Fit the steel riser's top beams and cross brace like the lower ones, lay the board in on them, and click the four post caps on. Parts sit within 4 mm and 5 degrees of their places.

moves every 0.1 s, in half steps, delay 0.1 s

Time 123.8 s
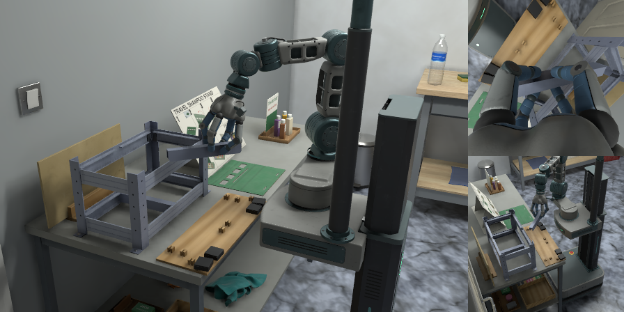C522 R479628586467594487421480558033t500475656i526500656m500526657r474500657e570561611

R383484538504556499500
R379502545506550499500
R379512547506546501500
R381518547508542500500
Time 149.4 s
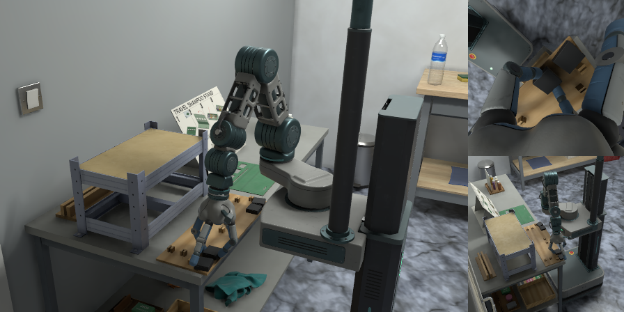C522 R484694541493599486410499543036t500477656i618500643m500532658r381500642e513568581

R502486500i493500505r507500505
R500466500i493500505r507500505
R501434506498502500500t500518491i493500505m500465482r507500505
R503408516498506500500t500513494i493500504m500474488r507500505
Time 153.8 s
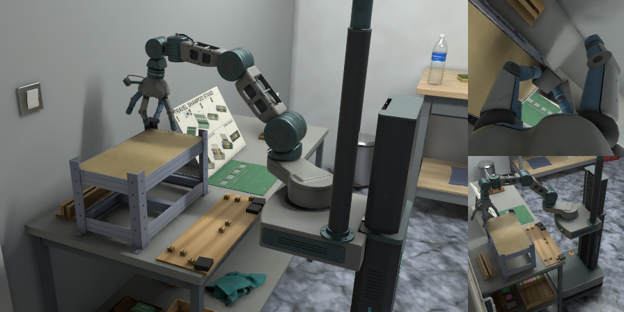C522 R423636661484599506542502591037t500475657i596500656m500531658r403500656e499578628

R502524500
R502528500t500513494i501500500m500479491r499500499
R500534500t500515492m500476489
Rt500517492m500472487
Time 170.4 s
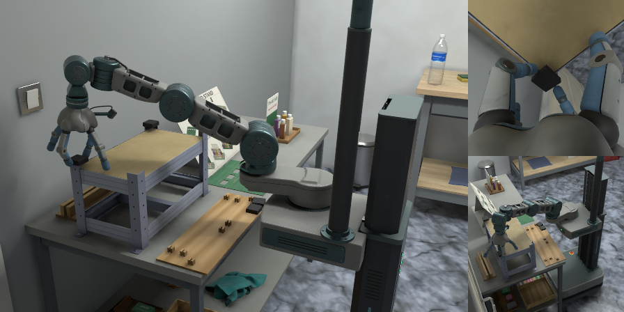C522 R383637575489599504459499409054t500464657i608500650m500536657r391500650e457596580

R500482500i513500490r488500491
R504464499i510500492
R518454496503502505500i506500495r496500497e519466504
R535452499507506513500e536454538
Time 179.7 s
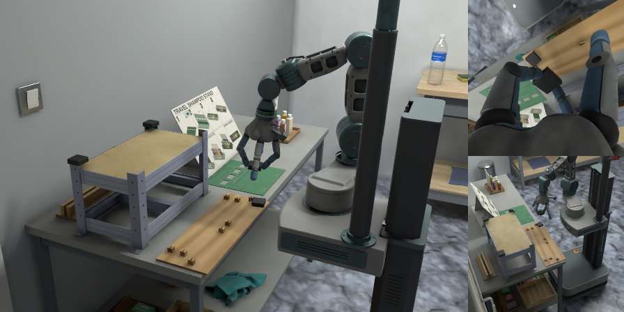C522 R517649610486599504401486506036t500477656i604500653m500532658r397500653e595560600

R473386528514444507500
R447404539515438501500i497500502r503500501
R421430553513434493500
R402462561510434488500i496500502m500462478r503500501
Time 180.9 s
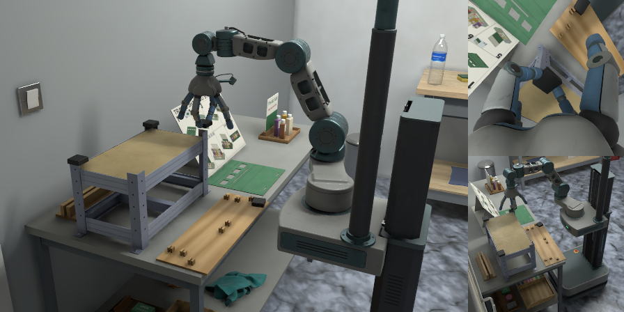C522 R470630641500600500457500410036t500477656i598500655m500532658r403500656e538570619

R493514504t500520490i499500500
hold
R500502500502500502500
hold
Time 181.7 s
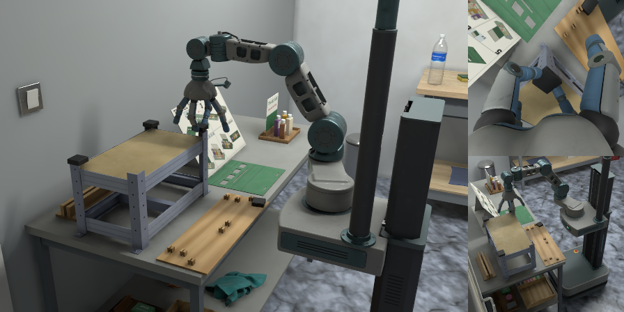C522 R469633641500600500459500409036t500477657i597500656m500531658r403500656e537571619

R506522507498500502500
R502522502
R500522500
R500524500
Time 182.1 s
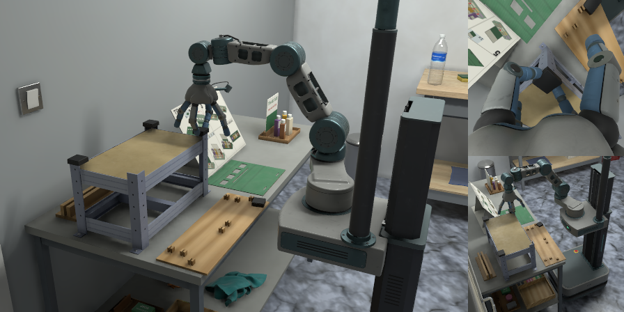C522 R470638642499600499459499409035t500477657i597500656m500531657r403500656e539571619

R500530500
R500534502t500523488m500464481
R498534502
R498530500
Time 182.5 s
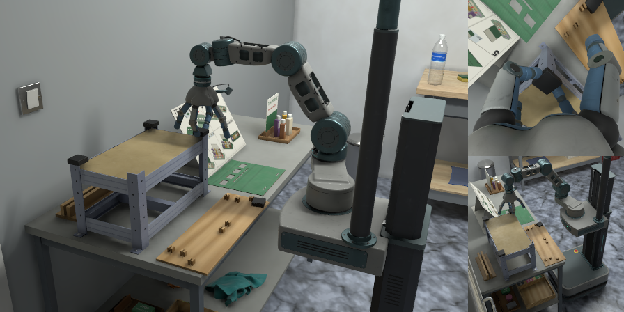C522 R470638642497600500459499409035t500477656i597500656m500531657r403500656e539571620

R498522500
R498512500
R498504500
R498498500
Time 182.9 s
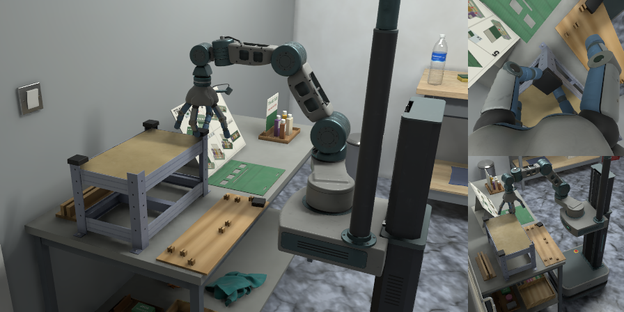C522 R470638642498600499459499409035t500478656i597500656m500532657r403500656e539571620

R498496500500500498500
R498496500
hold
hold
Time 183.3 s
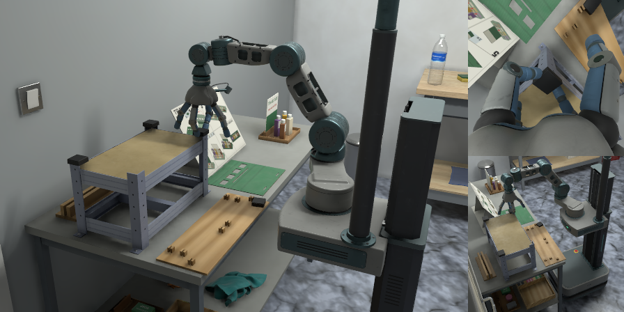C522 R470638642499600499459499409036t500477656i597500656m500532657r403500656e538571620

Rt500511495m500480492
Rt500500499m500501500
Rt500498500m500502500
Rt500496500m500504500
R500498500t500489500i508500496m500506499r492500496
Rt500488501i517500491r483500490
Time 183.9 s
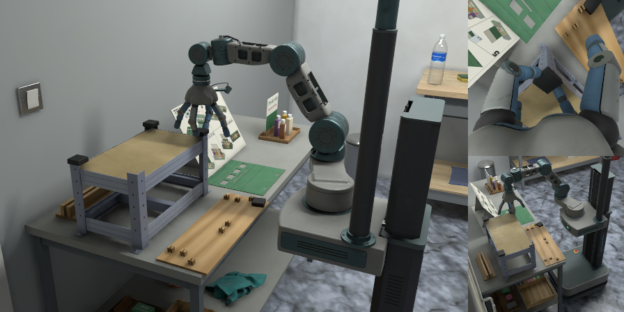C522 R469637642499600499459499409046t500471656i598500655m500536658r402500655e538571620

Rt500492501i516500491m500501500r482500489
Ri517500488r483500489
R500492500i512500490m500498500r488500491
R500478500i509500493r492500493
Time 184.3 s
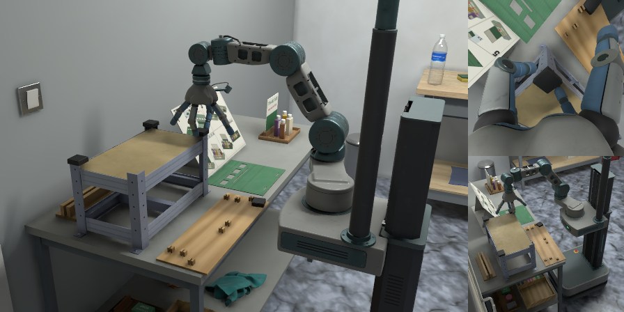C522 R469637642499600499459499409056t500463657i616500644m500538657r382500644e538571620

R511462494500498502500i505500496
R532448485503498505500i503500498
R562454473504496511500r499500499
R592480461508492519500r499500499
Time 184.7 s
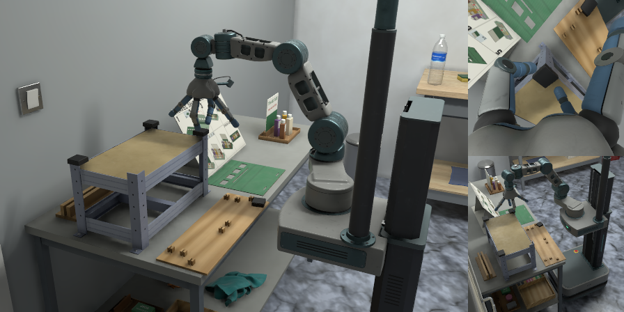C522 R474629640496600501460499408055t500463657i624500638m500537657r377500639e548567616

R609504453511492522500
R616512450513492522500
R614518450512492520500
R613526453509490516500
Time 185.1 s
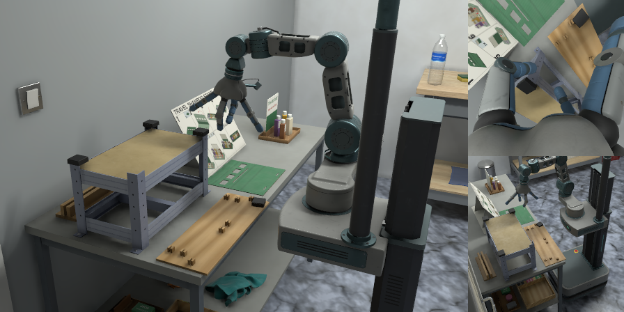C522 R496629631480598509466501406055t500463657i624500638m500537657r376500638e582560604

R605542456506490511500
R594564460505492503500
R571586469500492492500
R543604481494494481500
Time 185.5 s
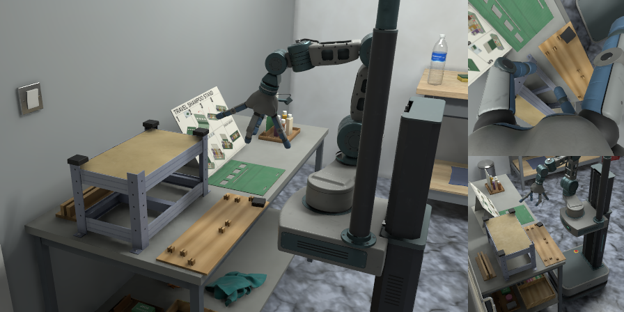C522 R517640622472595513471504404055t500463657i624500638m500537657r376500638e603561597

R519616492489494474500
R502620500487496468500
R496616503488496470500
R495610503489498478500e384518532
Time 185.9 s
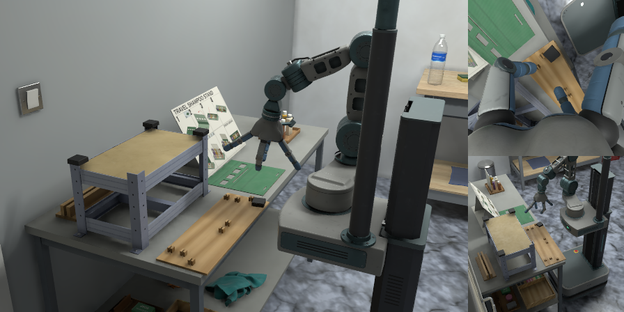C522 R521664620491600504476502403055t500463657i624500638m500537657r376500638e582561603

R498588502493498487500
R500558500499500494500
R500530500
R500512500500500500500
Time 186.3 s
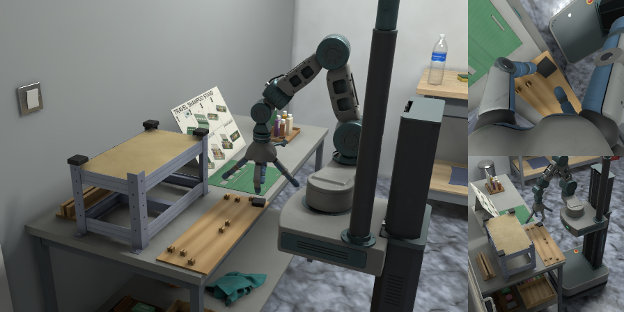C522 R520681620500600500477500403055t500463657i624500638m500537657r376500638e569564607

R500504500
hold
hold
hold
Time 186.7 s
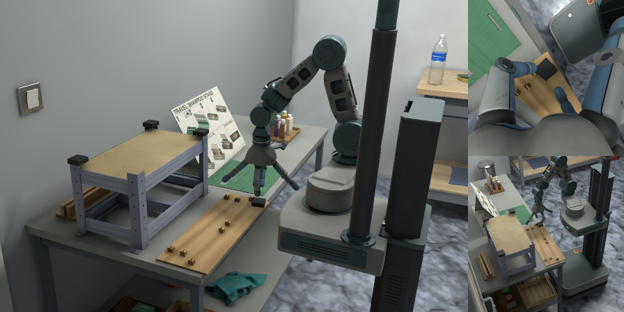C522 R520682620500600500477500403055t500463657i624500638m500537657r376500638e568564607

R500512500
R498528500
R498542500
R500546498
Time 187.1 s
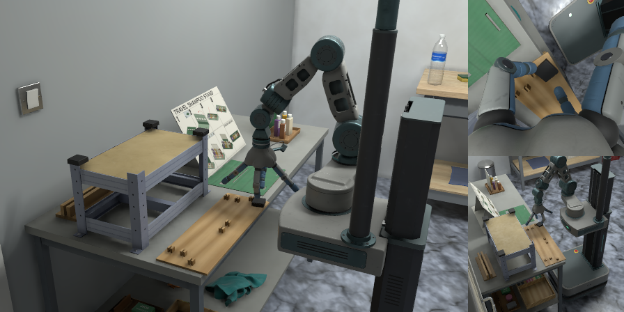C522 R520686620500600500477500403055t500463657i624500638m500537657r376500638e564566609

R500540498
R500530500
R500518500
R500508500
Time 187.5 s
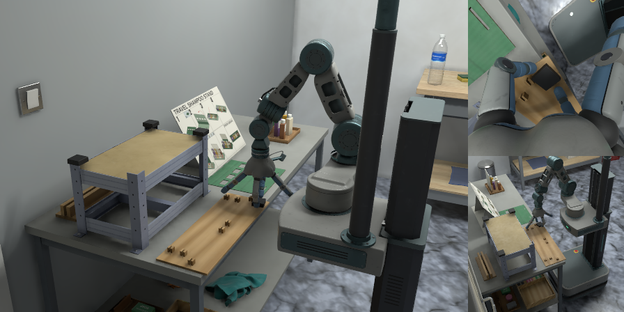C522 R520694620500600500477500403055t500463657i624500638m500537657r376500638e558568610

hold
hold
Rt500505500m500496500
hold
Rt500505500
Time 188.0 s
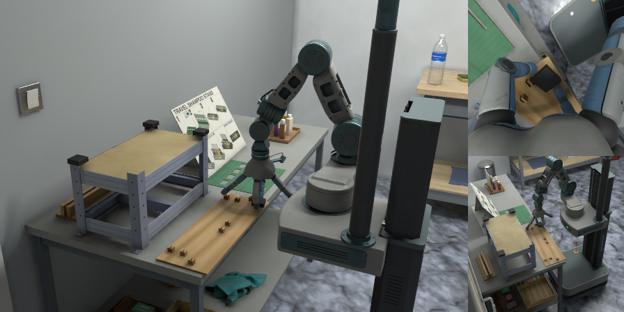C522 R520694620500600500477500403050t500466658i624500638m500535657r376500638e558568610

Rt500499500m500496500
Rm500496500
Rm500496500
Rm500495500
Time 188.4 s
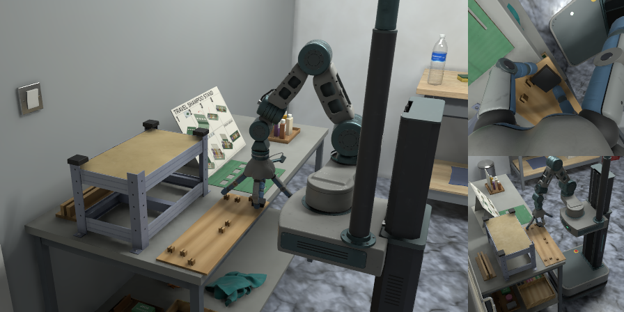C522 R520694620500600499477499403049t500464658i624500638m500532658r376500638e558568610

hold
Rm500495500
Rt500502499m500498499
Rt500511496i498500501m500485494r501500501
Rt500510497i496500503r504500503
Rt500505499i495500504m500494498
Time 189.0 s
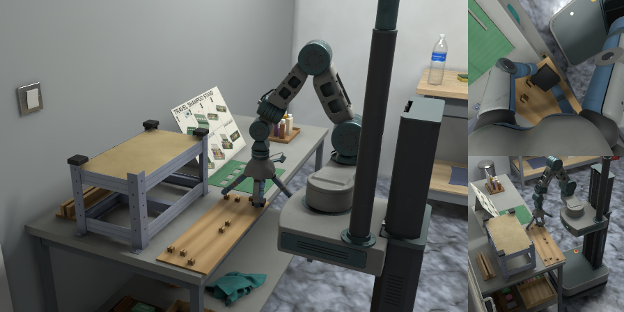C522 R520694620500600500477500403038t500469656i622500640m500526656r377500639e558568610

R500500500t500503499i496500504m500495498r504500503
R500490500t500505499i497500503m500493498r506500504
R500474500t500506498i495500504m500492497r504500503
R499446494t500507498i497500502m500491496r503500503
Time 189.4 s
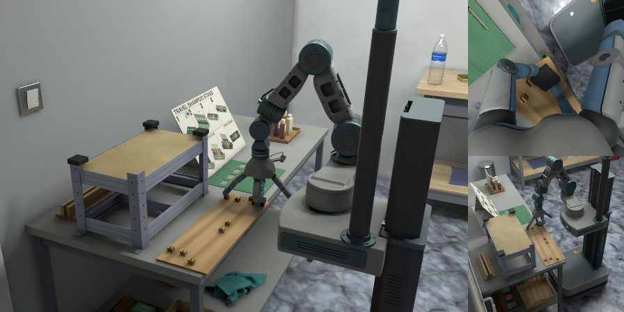C522 R520692620500600500477500403038t500469656i618500644m500526656r384500644e560567610

R493414487498502502500t500507498i497500502m500489496r502500502
R485394468497502505500t500508497i496500503m500487495r504500503
R477390446496502509500t500509497i496500503m500486494r504500503
R470394431494504511500t500510497i496500503m500485494r504500503
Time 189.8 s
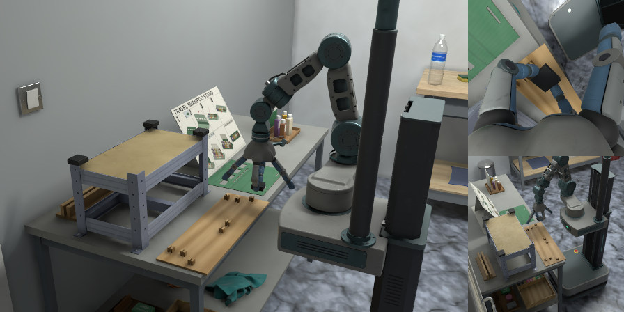C522 R517671614496600499476498403037t500469656i613500647m500526656r387500647e575561605

R466394425492504512500t500510496i497500502m500484493r503500502e558494482
R466394425492504510500t500511496i497500502m500483492r503500502
R468394425492504512500t500512495m500481491r503500502
R462396424492502512500t500513495i497500502m500480491r503500502
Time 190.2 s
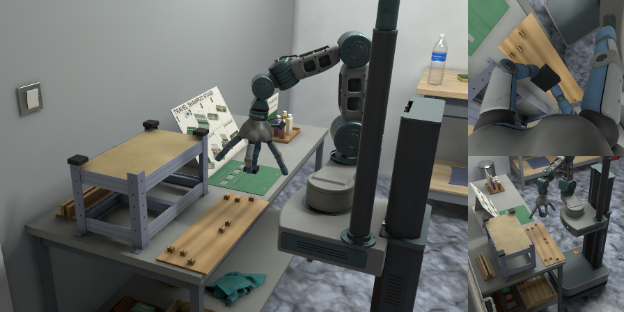C522 R510649598487599495473491404037t500470656i610500649m500526656r390500649e586560603

R458400425492504510500m500479490r503500502
R448406423493504507500t500514494i497500501m500478489
R433416422495504505500t500515494i498500501m500477488r502500501
R415432423496504503500i497500501m500476488r502500501
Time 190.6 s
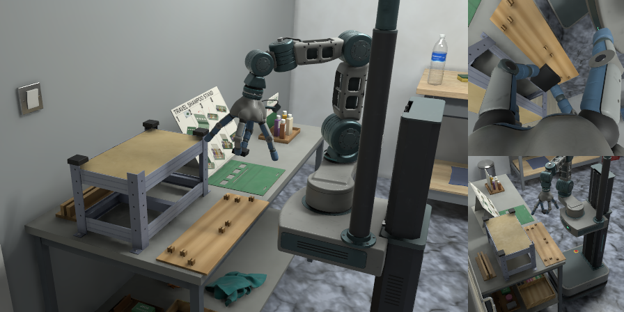C522 R497627580481598491471486406036t500470656i606500651m500526656r394500651e581560605

R398452429498506498500t500516494i497500502m500475487r503500501
R385472436499506496500t500517493i497500502m500473486r503500502
R376490442502506491500
R373506446504506489500t500518492i497500501m500471484r503500502
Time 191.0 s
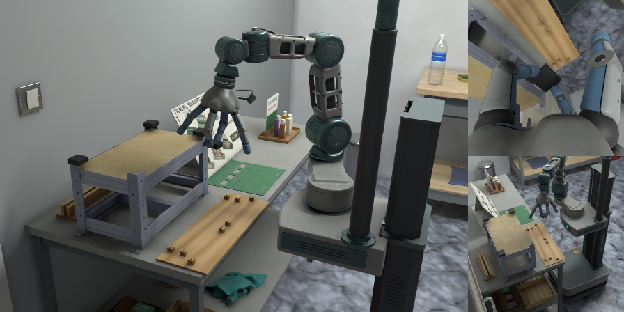C522 R476622569484598492467487407036t500470656i604500653m500525656r396500653e553562601

R370518453504506489500
R375520458506504491500t500520491i497500501m500470482
R384520460506504491500i498500502m500469482r502500501
R392520461504504491500t500521490i497500502m500468481r502500501
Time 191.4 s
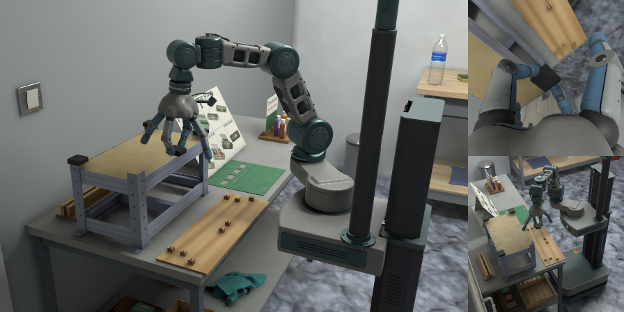C522 R451625561493600497462494408036t500470656i601500654m500525656r398500654e522570591

R398520468504504491500
R404520471504504491500
R425524474503504493500t500520491r502500501
R454530485
